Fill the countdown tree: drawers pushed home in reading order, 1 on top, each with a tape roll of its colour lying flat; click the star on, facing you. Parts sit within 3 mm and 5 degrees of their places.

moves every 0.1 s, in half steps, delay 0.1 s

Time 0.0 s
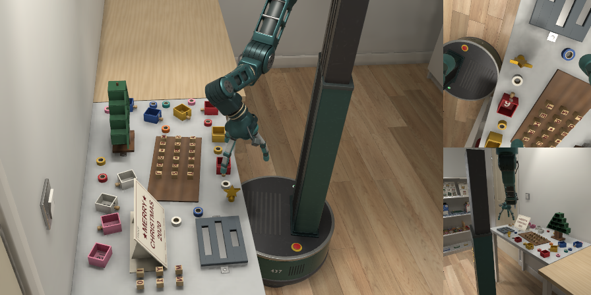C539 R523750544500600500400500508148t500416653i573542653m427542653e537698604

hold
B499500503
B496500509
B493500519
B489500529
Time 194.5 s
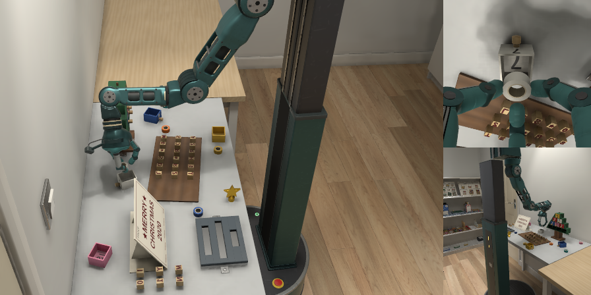C539 R431780562519598510503490599027t500475652i521512652m487508649e485717587

R508536503
R507530502
R504520500
R503510501
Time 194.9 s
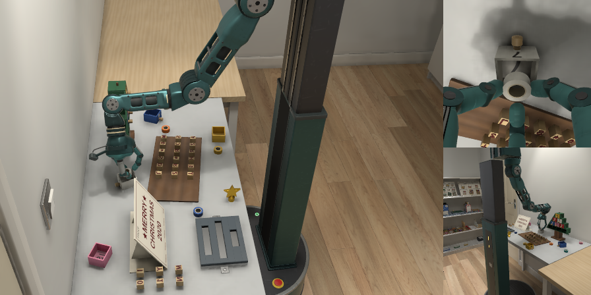C539 R433787563519598510503490599027t500475652i521512652m487508649e486718588

Rt500505498i495497498
Rt500502500i498499500
R500500500t500499500i501500500
Rt500499500m499501500
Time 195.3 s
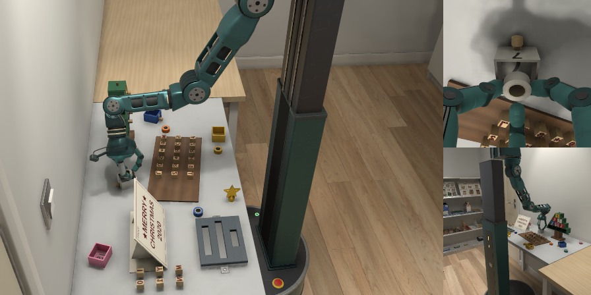C539 R433788563519598510503490599028t500474652i522513652m487508649e487718588

Rt500498499i501501499m498501500
Rt500498500i502501500m497502501
Rt500494500i505503500m492505501
Ri506503500m489506502
Ri504502500m490506502
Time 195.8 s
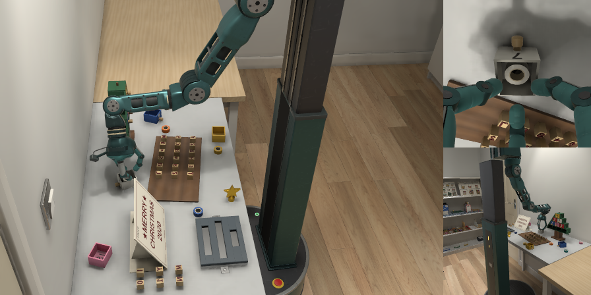C539 R433788563519598510503490599035t500471652i525514652m483510650e487718588

Ri502501501m493504502
hold
hold
R497482499501500497500t500494500i505503500m494504500
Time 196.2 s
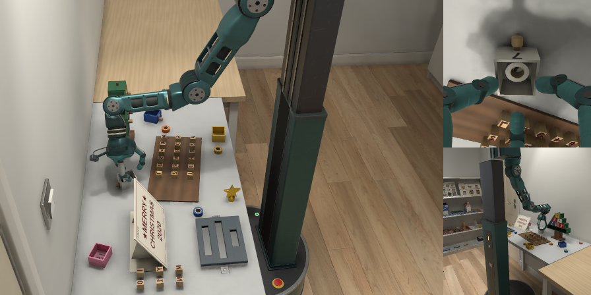C539 R433788563519598510503490599049t500467652i529517653m473516652e487718588

R497468499504500494500t500490500i508505500m490506500
R497476499508502486500m492505500
R499496498510504481500
R503518501507502484500
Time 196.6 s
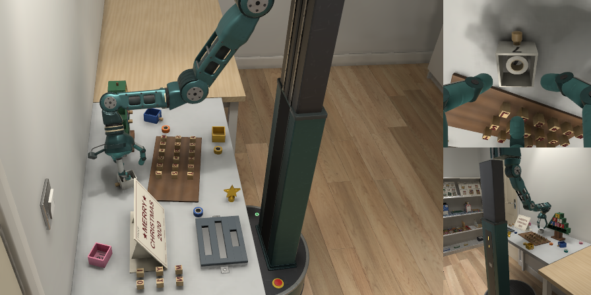C539 R433784563523596512503487599066t500458652i535520653m465520652e484716587

R508534505t500503500i497498500m503499500
R514536508t500505500i495497500m504498500
R513530506m504498500
R506518504t500502500i497498499
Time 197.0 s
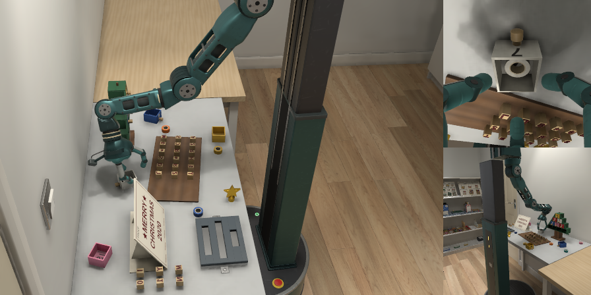C539 R435789563531594515502483599063t500460652i534520653m465520652e480713586

Rt500506499i492496498m508496498
Rt500510497i488493496m512493496
Rt500511497i487492496m513493496
Rt500512497i486492495m510494497
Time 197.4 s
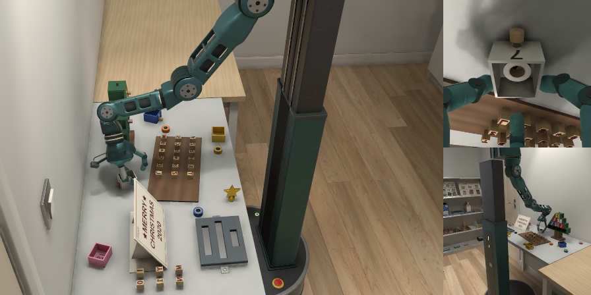C539 R436792564530594515503484599052t500463652i530517652m473515651e480713586

R502500499m505497499
hold
hold
hold
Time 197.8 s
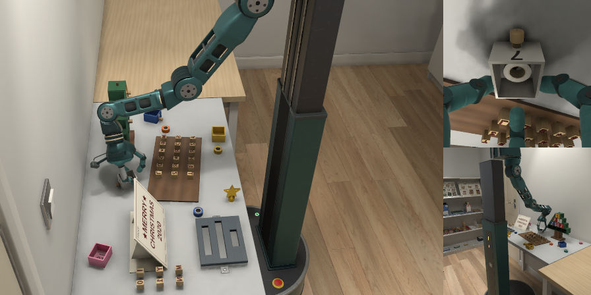C539 R436792564530594515503484599044t500465652i530517652m482510648e480713586

R500488500
R500474500
R497466499502490499500
R497464497500474500500
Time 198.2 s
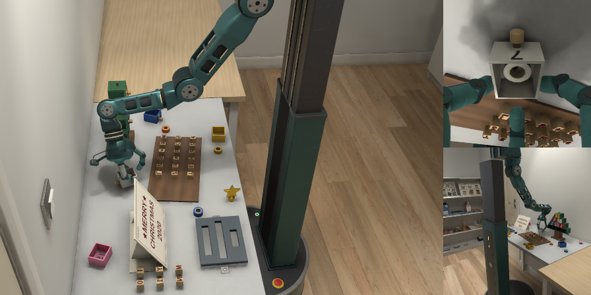C539 R436788564530594515502483599044t500464652i530517652m482510648e481714586

R494470496500458500500
R492480495500448500500
R490488495500444500500
R488490496502442499500
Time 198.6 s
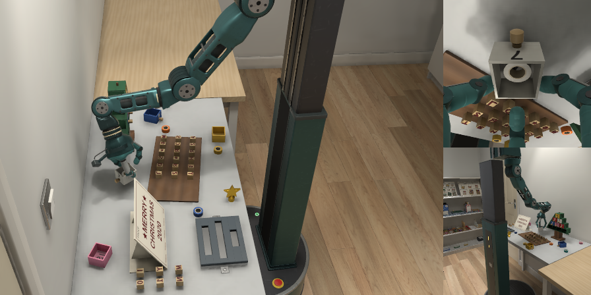C539 R434783563524594523475483595044t500465652i530517652m482510648e478712584

R488494496501440497500
R489496498499440498500
R487496499500440500500
R483498500501442502500
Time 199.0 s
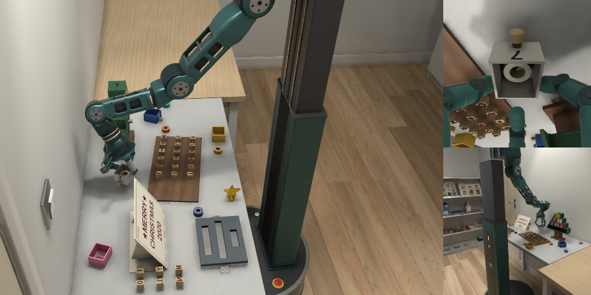C539 R431782563513594531436484575044t500465652i530517652m482510648e473707578

R481500501501442502500
R480500503500442500500
R478500504500440500500
R475500507500440500500
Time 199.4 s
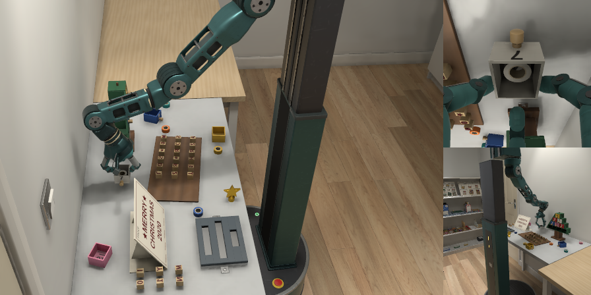C539 R426782563495594533408483536044t500465652i530517652m482510648e471704574

R475500507500440500500
R476500505500442500500
R477500500502440499500
R478498498502440499500
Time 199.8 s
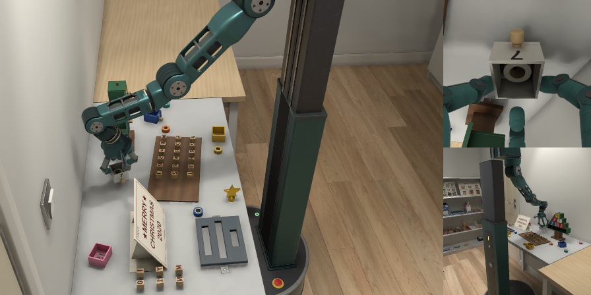C539 R421782565482594528402483493044t500465652i530517652m482510648e471703572

R479496495502440499500
R482496492502442499500
R483494489500442500500
R486494491500440500500
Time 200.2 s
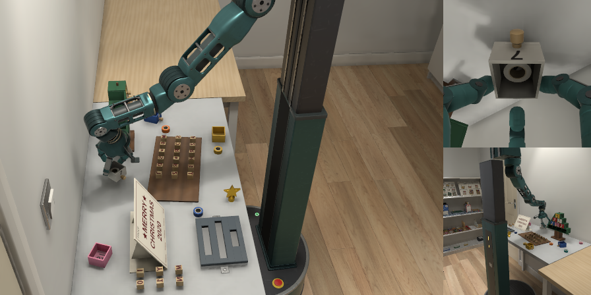C539 R416781563472594518414484451044t500465652i530517652m482510648e474705571

R488496490500440500500
R488496490500442500500
R489498489501446502500
R492500490501452502500
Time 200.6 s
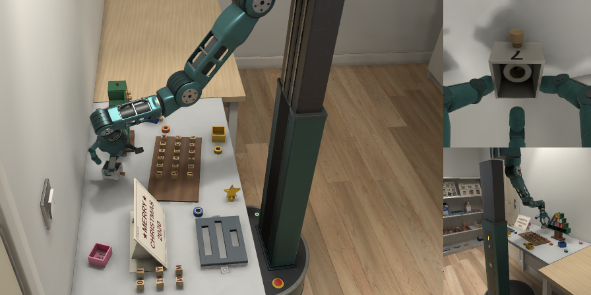C539 R413780561467594504443484419044t500465652i530517652m482510648e479709573

R495506493500462500500
R496512495500474500500
R497520497
R499522498
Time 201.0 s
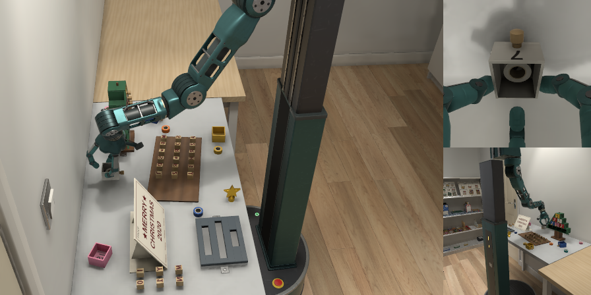C539 R412782559467594496465484408044t500465652i530517652m482510648e483712574

R500514500
hold
hold
R503514501
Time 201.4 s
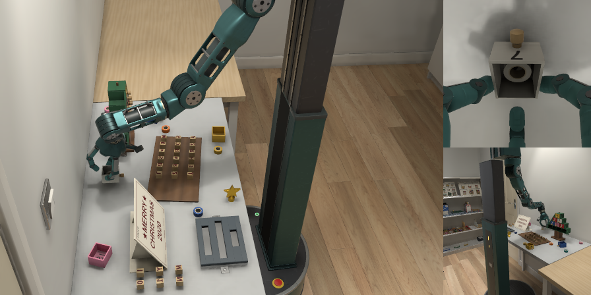C539 R411784559467594496465484408044t500465652i530517652m482510648e482712574

R502528499499500503500
R500528500
R500522500
R500516500
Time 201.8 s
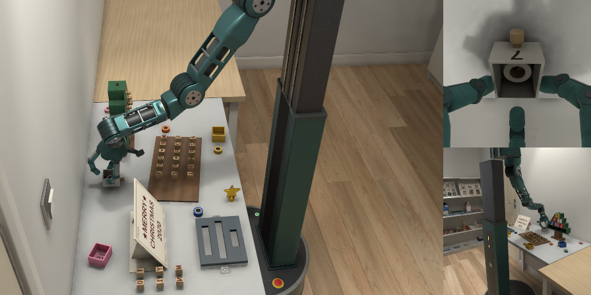C539 R412789559466594496465483408044t500465652i530517652m482510648e482712573

R500510500
hold
R500502500t500508498i489494497
Rt500503499i496498499
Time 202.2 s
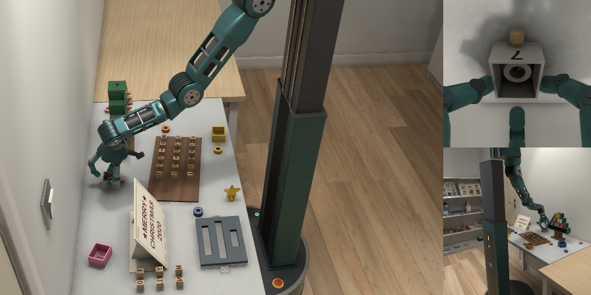C539 R412791559466594495465483408044t500464652i530517652m482510648e481711573

Rt500499500i501500500
Rt500499500i501501500m499501500
Rt500499500i501501500m498501500
Rt500498500i501501500m497502500
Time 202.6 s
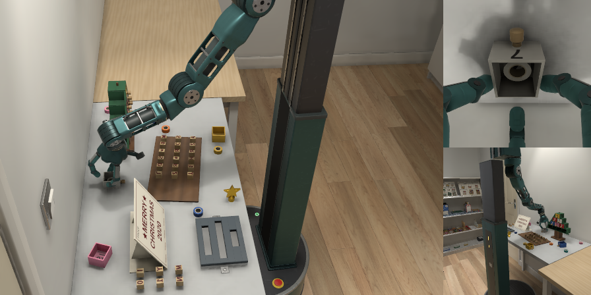C539 R412791559466594495465483408047t500462652i532518652m482510648e480711573

Rt500495500i505503500m492505502
Rt500493500i506503500m486508503
Rt500496500i504502500m486508503
Rt500500501m490506502
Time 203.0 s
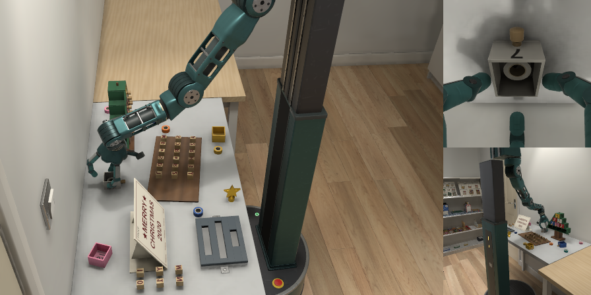C539 R412791559466594495465483408063t500456652i537521652m471516650e480711573

Rt500501500
Rt500501500m497502501
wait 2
R503494501
R504486500
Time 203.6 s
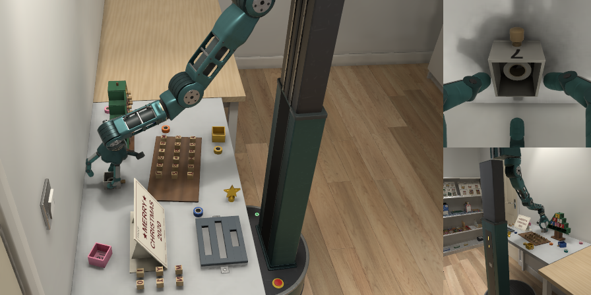C539 R412791559466594496465483408069t500457652i537521652m464521652e480711573

R509476501502498499500
R516470502502492499500
R525470503507474502500
R536474505514456503500
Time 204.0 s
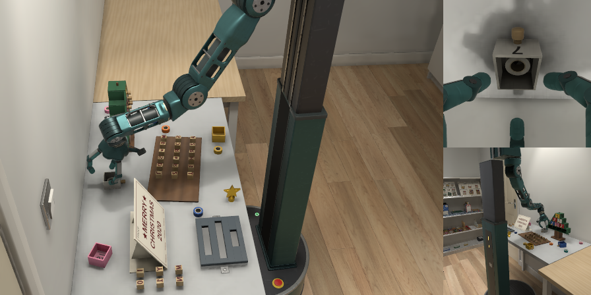C539 R414787559466594495468484407069t500457652i537521652m463521652e485714575

R543484507520440503500
R545494506525430503500
R543502507527426503500
R539512506527426503500
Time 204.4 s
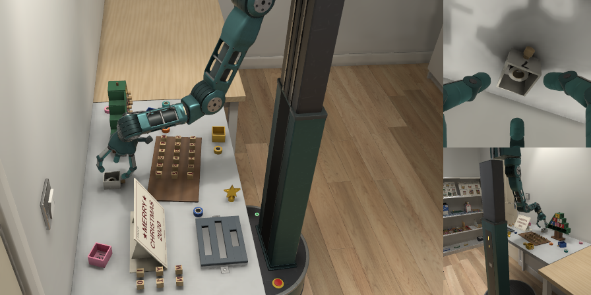C539 R422783560466594494508497400069t500457652i537521652m463521652e499722580

R529526504525434503500
R520536503521446505500
R506540500512468504500
R496536500504488500500t500503500i498499500m502499500
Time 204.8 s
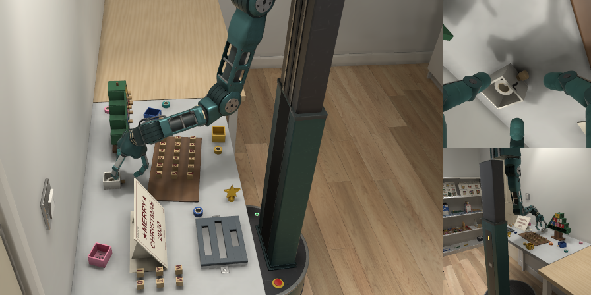C539 R429788561467594495554515417069t500457652i537521652m463521652e511726586

R489528498t500505500i496498500m504498500
R491522499t500507500i494496500m506496500
R496512500i492495500m504498500
Rt500505500i496498500m504498500
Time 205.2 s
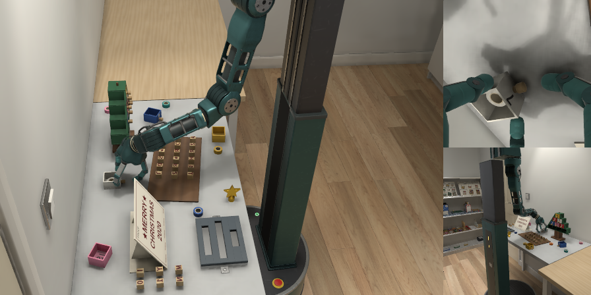C539 R427794561468594496558516420060t500462652i534519652m467519652e510726585

Rt500499500i496498500m499500500
Rt500503499i498499499m504497499
Rt500507498i493496498m510494497
Rt500512497i488493496m515491495
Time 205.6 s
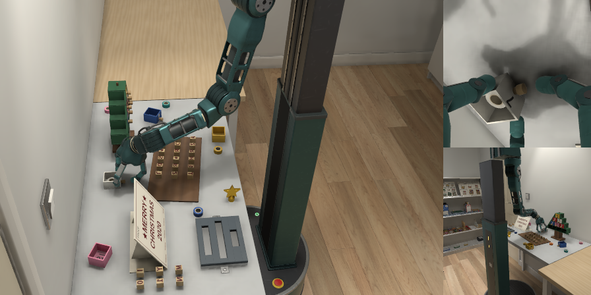C539 R427795561467594496558516420055t500463652i528516652m467519653e510726585

hold
Rt500513496i493496497m515491495
Rt500512497i497498499
hold
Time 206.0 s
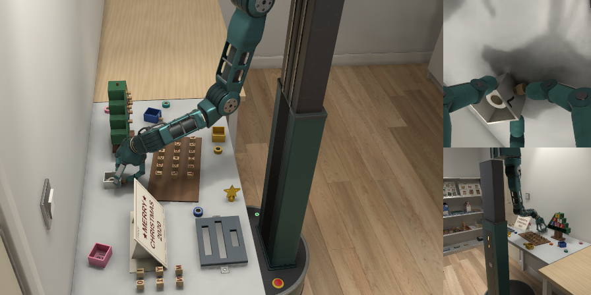C539 R427795561467594496558516420043t500465652i517510648m470518652e510726585

hold
R500484500
R499464498
R500440494500498500500
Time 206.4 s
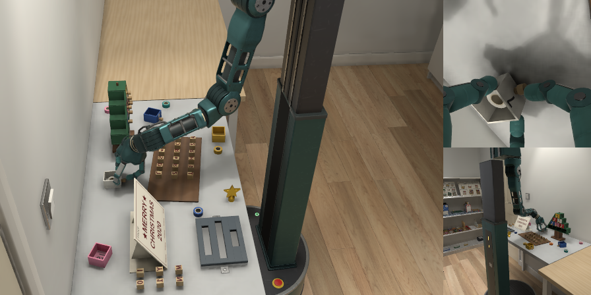C539 R427792561467594496558516420042t500465652i516509648m470518652e510726585

R501422487500494500500
R503406473500490500500
R505392462502486499500
R504388454500482500500
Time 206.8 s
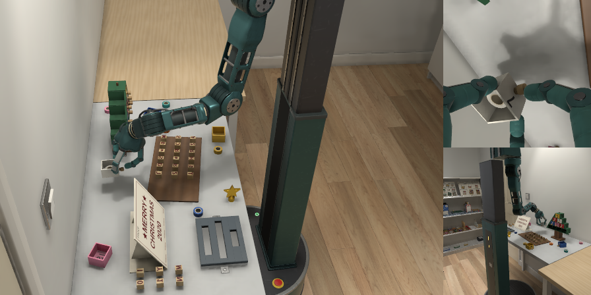C539 R428777558467594494561516423042t500465652i516509648m470518652e511726585

R503390452500482500500
R503404458500482500500
R504422466500486500500
R504456481499492498500
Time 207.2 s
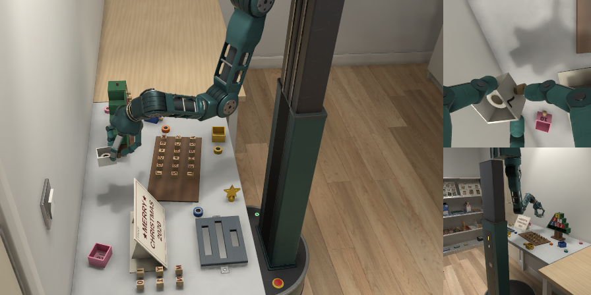C539 R429752547468594490572517432042t500465652i516509648m470518652e508725581

hold
hold
hold
R500500500
B500500490
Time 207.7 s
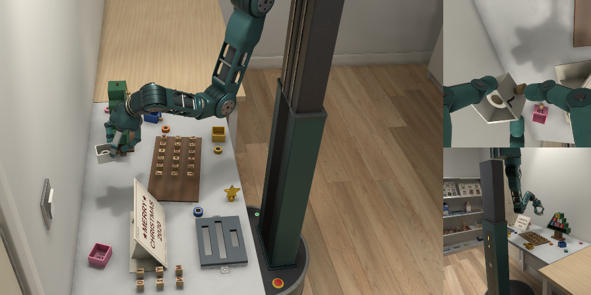C539 R429749546469594489573516434042t500465652i516509648m470518652e506724579

B500500473
R499500503 B500500454
B500500443
B500500438
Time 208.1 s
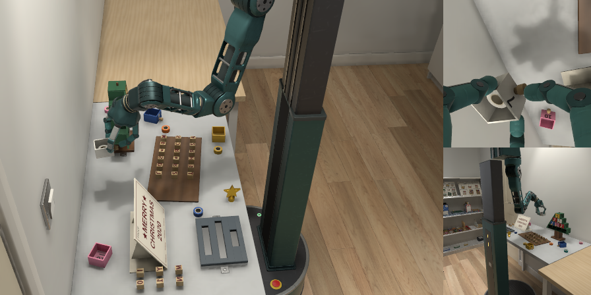C539 R426749554468594491568516429042t500465652i516509648m470518652e505724582

R499500503 B500500442
B500500453
B500500469
R502500496 B499500487
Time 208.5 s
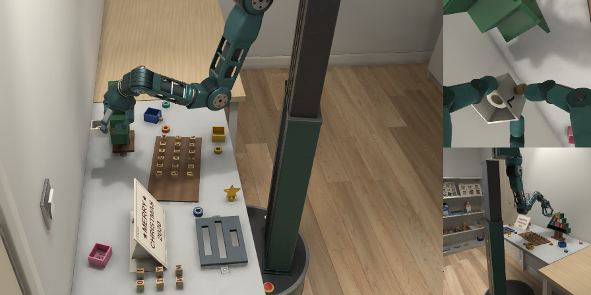C539 R420749574468594496557516419042t500465652i516509648m470518652e502724589

R501500494 B491500499
B477500502
R504496499501500502500 B463500501
B451500501
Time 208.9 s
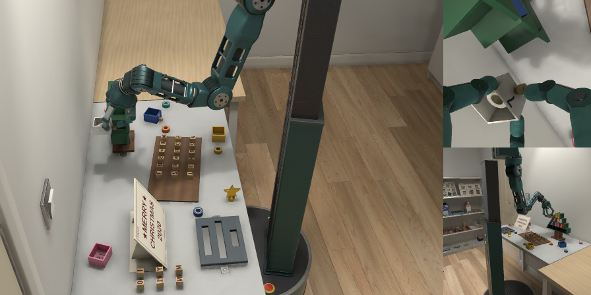C539 R422750578468595497553516417042t500465652i516509648m470518652e506724590

B444500501
B441500501
B444500501
B450500500
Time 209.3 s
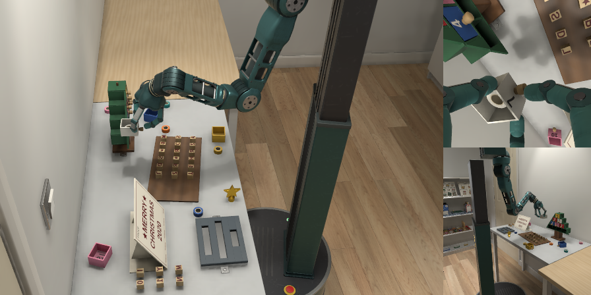C539 R447748576467594498553517417042t500465652i516509648m470518652e529724588

B462500500
B476500500
hold
hold
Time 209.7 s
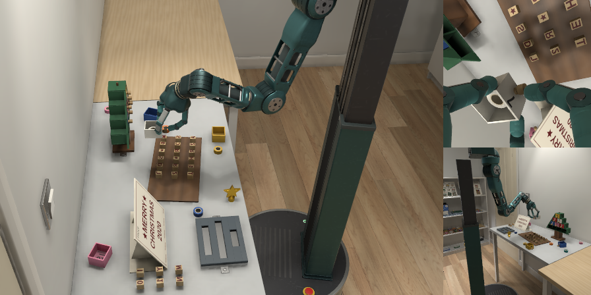C539 R464748574466594498553517417042t500465652i516509648m470518652e546724586

hold
hold
hold
R507496500
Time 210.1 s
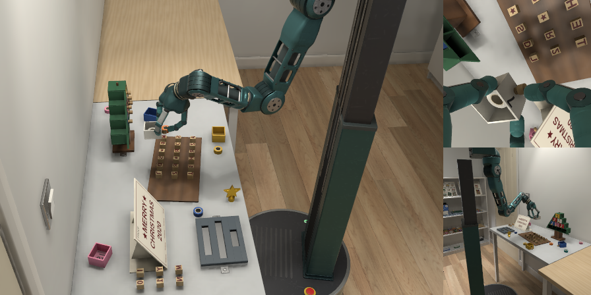C539 R462749575467594498554516417042t500465652i516509648m470518652e546724586

hold
hold
hold
hold
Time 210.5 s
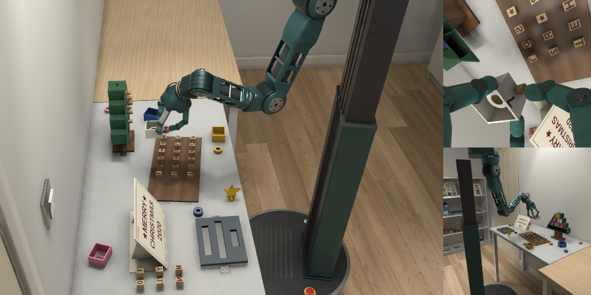C539 R463749575467594498553517417042t500465652i516509648m470518652e546724586

R498512511
R496524525
R493538538
R487550547
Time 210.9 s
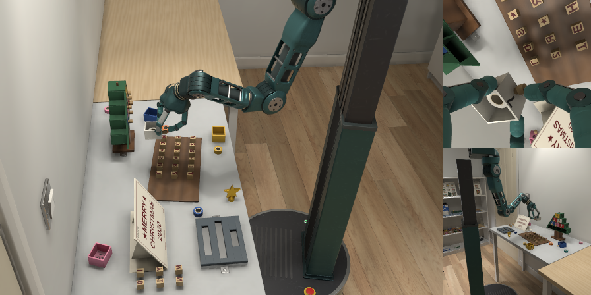C539 R463751577467594498553517417042t500465652i516509648m470518652e547724588

R482566560500498500500
R479574570
R474568569
R468558558501498504500
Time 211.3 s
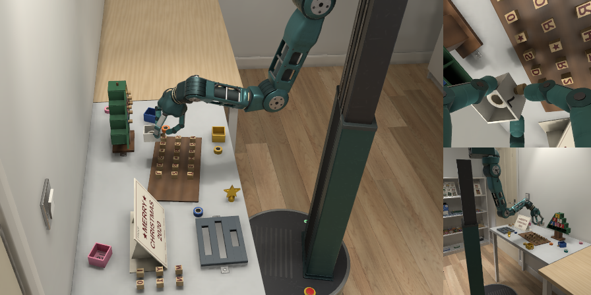C539 R459765589468595497554516418042t500465652i516509648m470518652e550726592

R466536538499498513500
R465514520499500516500
R468500506499500513500
R470496500
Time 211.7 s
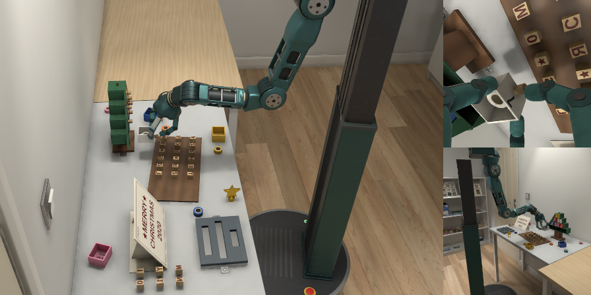C539 R452773598462592496554519418042t500465652i516509648m470518652e549725595

R482498499
hold
hold
hold
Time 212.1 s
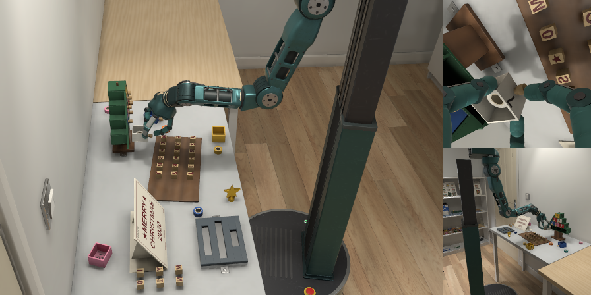C539 R448773598460591496554520418042t500465652i516509648m470518652e546725595

hold
hold
R496504495500508510500
R491508491501514519500
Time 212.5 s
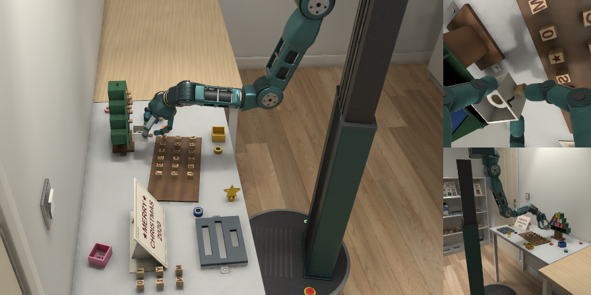C539 R447773598459591496553521418042t500465652i516509648m470518652e546725595

R491508491501510514500
R492504496
R495504496t500512496m514492496
R495506496
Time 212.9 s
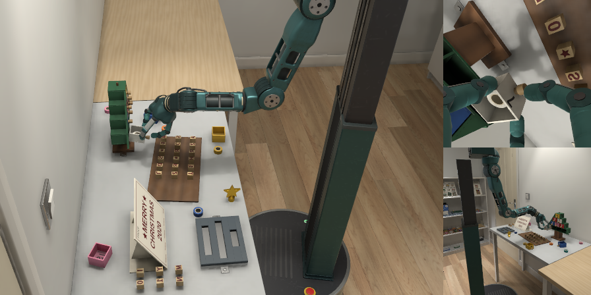C539 R445774597451587499546525415042t500465652i516509648m470518652e547725594

R490498500500494493500
R484490505501490484500
R478486507501488482500
R475488506501488482500
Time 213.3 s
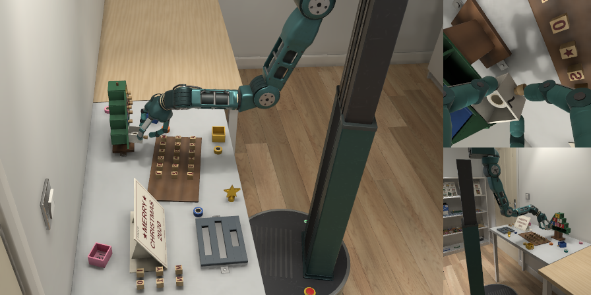C539 R443773597458591498551522417042t500466652i516509648m469518652e543724594

R476490505501490487500
R480494503500494493500
R488496501500498497500
hold
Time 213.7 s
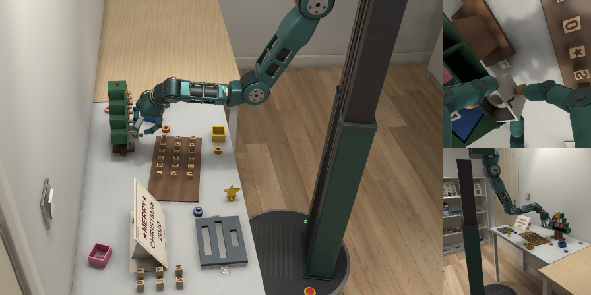C539 R438772598466594495558518421042t500466652i516509648m469518652e535720594

hold
Rt500509498m511494497
Rt500503499m504498499
Rt500499500m499500500
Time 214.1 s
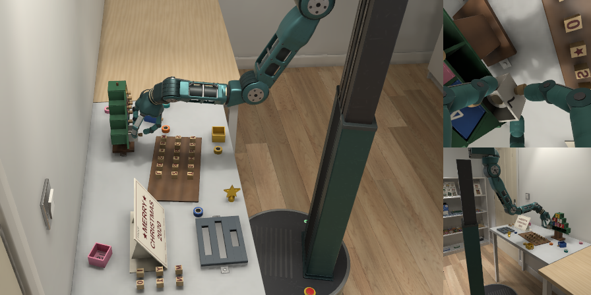C539 R438772598466594496558518421042t500466652i516509648m469518652e534720594

Rt500499500i501501500
Rt500499500i502501500m499501500
Rt500498500i503502501m499501500
Rt500495500i508505502m496503500
